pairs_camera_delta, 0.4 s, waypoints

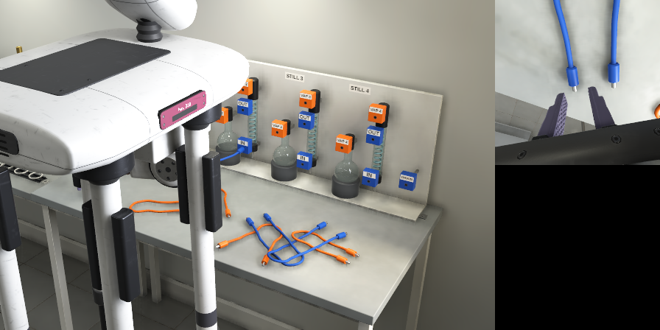R -515 66 2018, 1 95 32, 99 -6 15, 32. Base. Camera 999, 1 -90 -44

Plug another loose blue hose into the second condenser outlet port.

position x=+34 y=-30 z=+3 rotation rx=-13.7 ry=-3.5 rz=-4.5 | base forward=+0 left=+0 turn_left=+0.0
